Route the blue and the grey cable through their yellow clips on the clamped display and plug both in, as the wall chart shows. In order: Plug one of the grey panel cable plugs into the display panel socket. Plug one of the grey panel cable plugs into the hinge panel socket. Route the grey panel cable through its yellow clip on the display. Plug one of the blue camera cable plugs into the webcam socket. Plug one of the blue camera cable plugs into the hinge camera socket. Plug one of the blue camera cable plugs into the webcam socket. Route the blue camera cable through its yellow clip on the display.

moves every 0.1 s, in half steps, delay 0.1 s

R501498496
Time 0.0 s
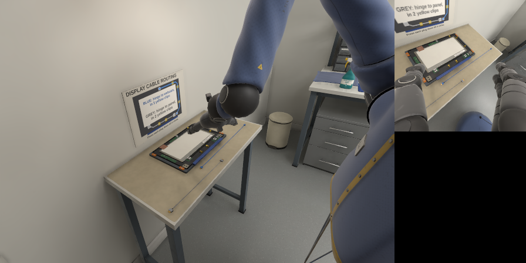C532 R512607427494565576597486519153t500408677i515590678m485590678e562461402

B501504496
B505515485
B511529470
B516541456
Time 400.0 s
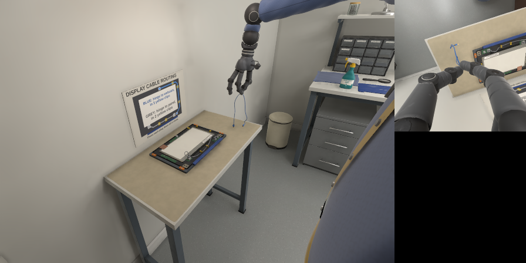C532 R557604513488599494421487440017t500495675i515508676m485561678e658489467

R503494497500464500500
R503494497500464500500
R503496497501464498500
R501496496501462498500
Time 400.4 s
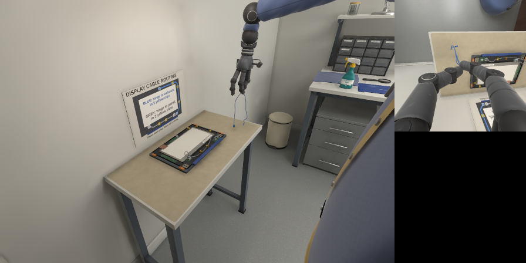C532 R558604512490599491437487423017t500495675i515508676m485561678e656487467

R501496496500462500500
R502496494500464500500
R504496495500464500500
R502496494501462498500
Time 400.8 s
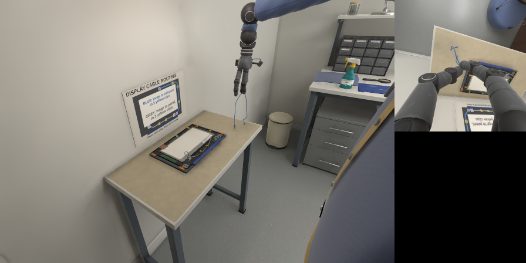C532 R559604512493599488463487408017t500495675i515508676m485561678e653485468

R501498496501462498500e473486504
R501496496500464500500
R501494496500464500500
R504496495500462500500
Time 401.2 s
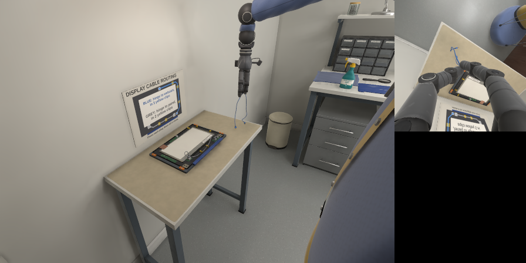C532 R559604512496599487486487402017t500495675i515508676m485561678e650483468

R502496494500462500500
R504498495500464500500
R504498495501464498500
R505498493501462498500e478490502
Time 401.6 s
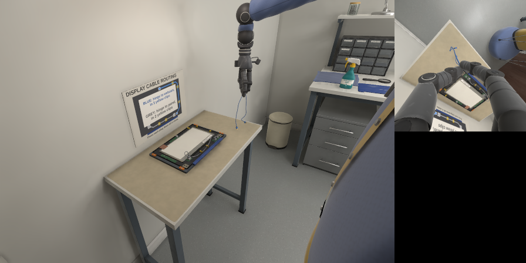C532 R560604512500599486516487402017t500495675i515508676m485561678e646481469

R503498493500462500500e480488501
R505498493500464500500
R505498493502464501500
R505500491502462501500
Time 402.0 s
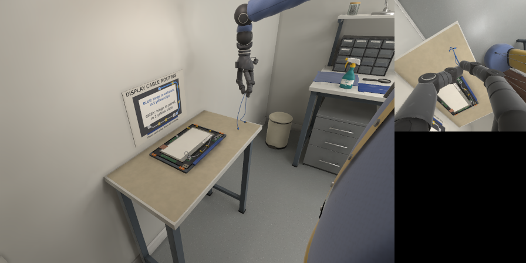C532 R561604511503599487539487409017t500495675i515508676m485561678e644479469

R505500491500462500500
R505500493501462498500e488506504
R503500493501464498500e492514505
R505500491500464500500e494512504
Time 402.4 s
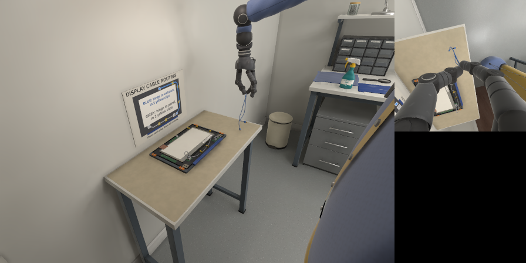C532 R562605510507599489565487425017t500495675i515508676m485561678e643478469

R505500491500462500500e495506502
R505498493500464500500e493502502
R505498493500464500500e491496501
R505498491500462500500
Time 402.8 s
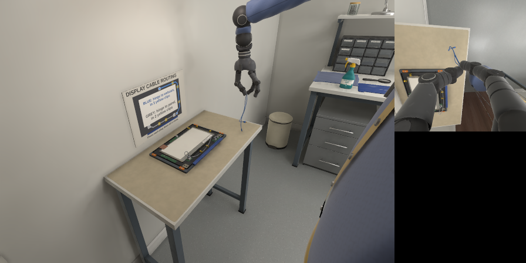C532 R563606509509599491581487443017t500495675i515508676m485561678e643479469

R505500491501462498500
R505500493501466498500
R504498495500480500500
R502496494500492500500
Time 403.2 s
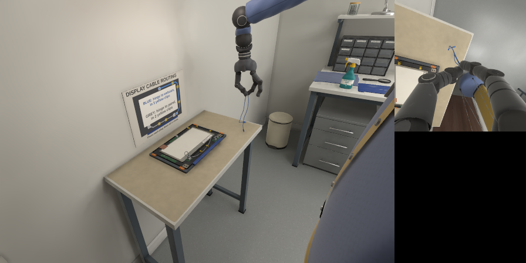C532 R564606508512599494594487468017t500495675i515508676m485561678e642477468

R501496496
hold
hold
hold
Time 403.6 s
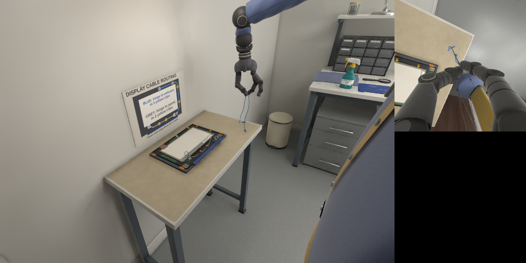C532 R564606508512599494594487470017t500495675i515508676m485561678e642477468

hold
hold
hold
hold
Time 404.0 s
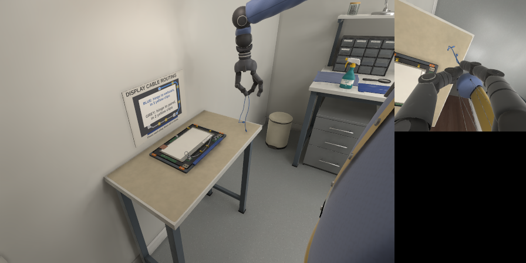C532 R564606508512599494594487470017t500495675i515508676m485561678e642477468

hold
hold
hold
hold
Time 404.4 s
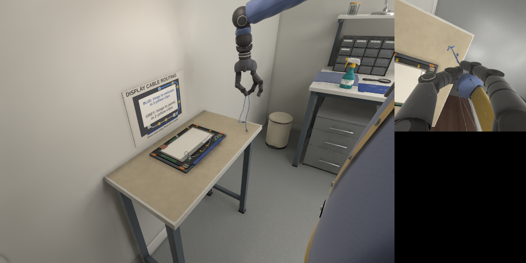C532 R564606508512599494594487470017t500495675i515508676m485561678e642477468

hold
hold
R514498480500494500500
R527502463500490500500
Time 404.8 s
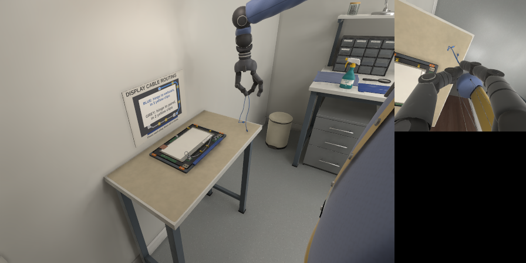C532 R564606508512599494594487469017t500495675i515508676m485561678e642477468

R536502456499488502500
R536502458500486500500e540506492
R530506462500484500500e528504494
R520512471500482500500e520510497
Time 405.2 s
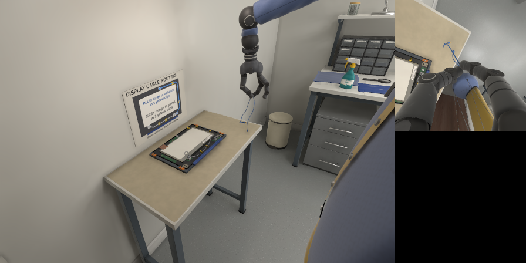C532 R571608501512599495597487478017t500495675i515508676m485561678e651478467

R512520481498480499500e512524502
R505528493498476499500e502536507
R495530507498472499500e486528509
R487530516501470498500
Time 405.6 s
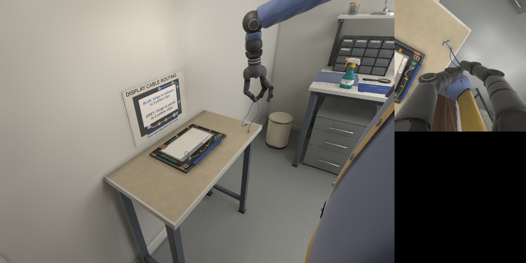C532 R574612497513599497599487493017t500495675i515508676m485561678e654481467

R478524524499470497500
R472518528499470497500e449516515
R469514531499470497500e451528515
R468514533497472497500
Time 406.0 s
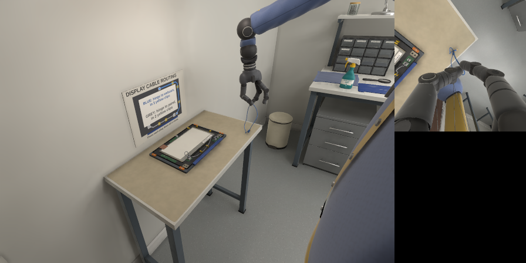C532 R570618503515599498598485514017t500495675i515508676m485561678e646483469

R468514533498472495500
R466516528500474496500
R464518520500476496500
R465522514500478496500
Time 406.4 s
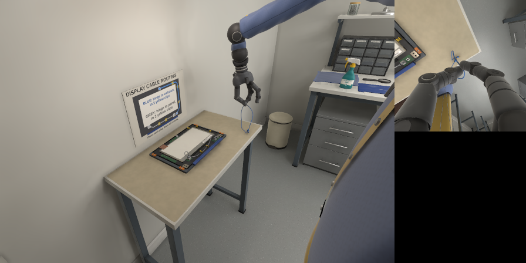C532 R563622510519598499592483534017t500495675i515508676m485561678e634486472

R461526511500480496500
R461530506499482497500
R460530504499482497500
R461530502500480496500
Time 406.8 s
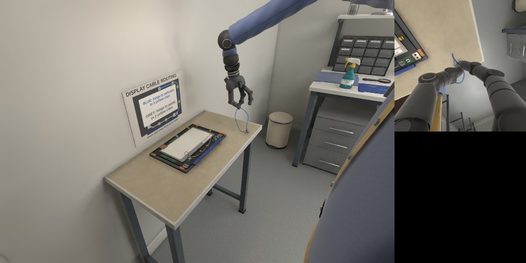C532 R555628513522598500586481548017t500495675i515508676m485561678e620488473

R460528504501480496500e439530502
R463526503501482496500e452542503
R478516500501490498500
hold
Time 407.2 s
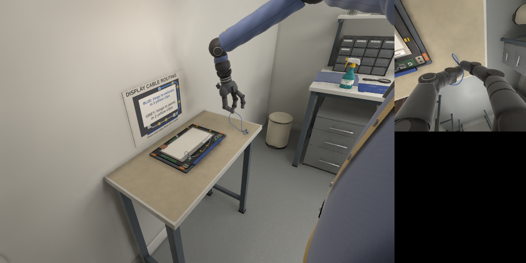C532 R547635515525597503578478559017t500495675i515508676m485561678e609493473

hold
hold
R500496496
hold
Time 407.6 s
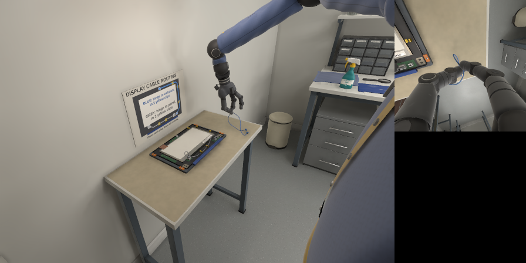C532 R546636515525597503577478560017t500495675i515508676m485561678e608494473

hold
hold
hold
hold
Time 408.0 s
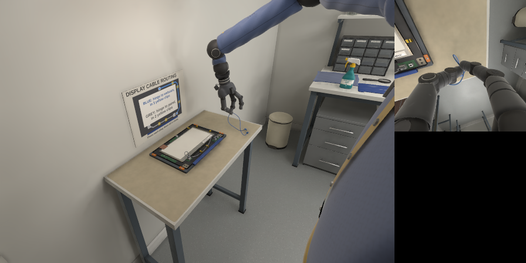C532 R546636515525597504577478560017t500495675i515508676m485561678e608494473

hold
hold
hold
hold
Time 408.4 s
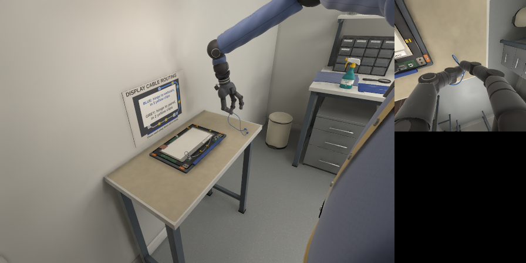C532 R546636515525597504577478560017t500495675i515508676m485561678e608494473

hold
hold
hold
hold
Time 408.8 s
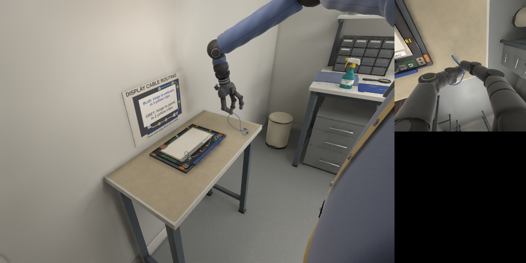C532 R546636515525597504577478560017t500495675i515508676m485561678e608494473

hold
hold
hold
hold
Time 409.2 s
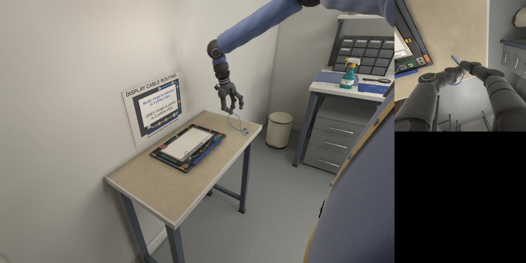C532 R546636515525597504577478560017t500495675i515508676m485561678e608494473

hold
hold
hold
hold
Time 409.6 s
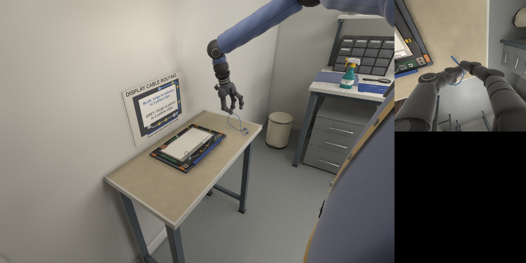C532 R546636515525597504577478560017t500495675i515508676m485561678e608494473

R490506503500514500500
R482514508500528500500
R477520510500536500500
R477518510500536500500
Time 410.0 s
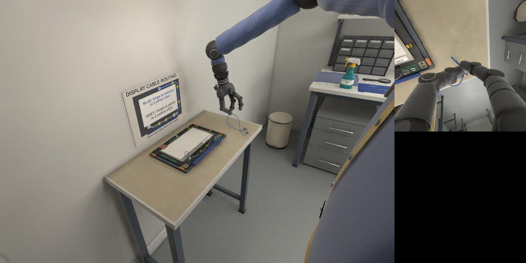C532 R544638516525597501582478553017t500495675i515508676m485561678e605497473

R477518508500536500500
R477516508502536501500
R479516509502536501500
R477516508500534500500
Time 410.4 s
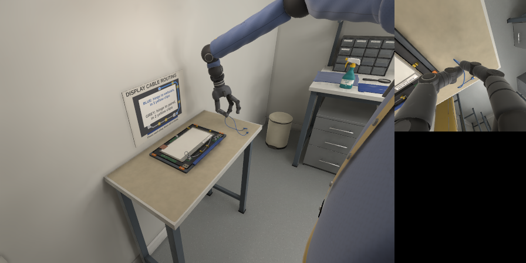C532 R540642518525597494593478529017t500495675i515508676m485561678e598504473

R479516511500534500500
R479516511502536501500
R480514512502536501500
R480512512502536501500
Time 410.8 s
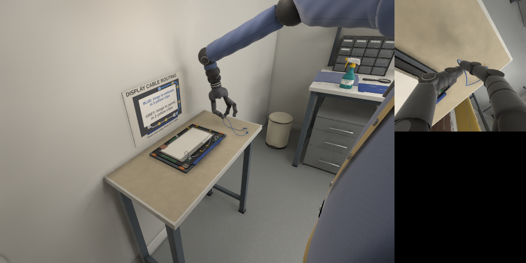C532 R535646521523597488597478504017t500495675i515508676m485561678e592510472

R480510512500534500500
R480512512500536500500
R480510514502536501500
R480510512502536501500
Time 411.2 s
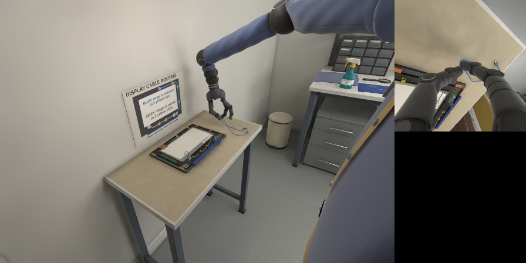C532 R531649524519597482595478479017t500495675i515508676m485561678e585517470

R480510512502534501500
R483512511500534500500
R481512510500536500500
R480510512502536501500e445538481
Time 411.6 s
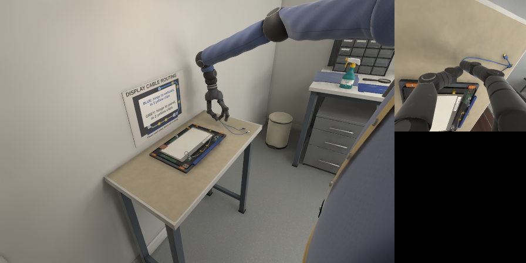C532 R527653527514597478587477455017t500495675i515508676m485561678e579524468

R483510511502536501500e450532481
R485508511502536501500e447538477
R486512509500536500500e443544469
R484512507500532500500e445542470
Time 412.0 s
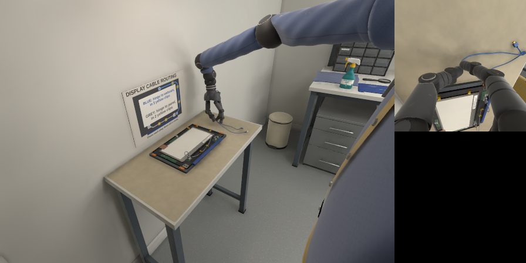C532 R522655531508597476572478434017t500495675i515508676m485561678e572529465

R490504503502520501500e464530482
Re481520488
hold
hold
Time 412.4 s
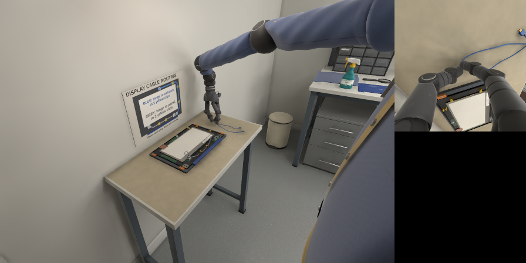C532 R520657533504597475560478423017t500495675i515508676m485561678e567532463

hold
hold
R504504491
R504512491
